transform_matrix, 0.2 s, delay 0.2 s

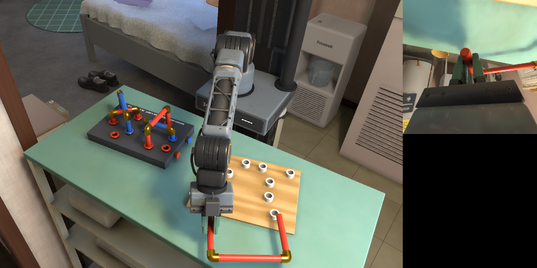R 688 270 921, 29 18 -94, -55 83 -1, 14. Base. Camera 1107 490 1623, -64 -39 -66, -54 84 3
matrix: -0.784 -0.552 0.286 0.688 -0.520 0.834 0.183 0.270 -0.339 -0.005 -0.941 0.921; gripper: 0.014
base: 0.000 0.000 0.000

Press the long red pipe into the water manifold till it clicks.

matrix: -0.831 -0.460 0.313 0.666 -0.433 0.888 0.154 0.263 -0.349 -0.007 -0.937 0.928; gripper: 0.000
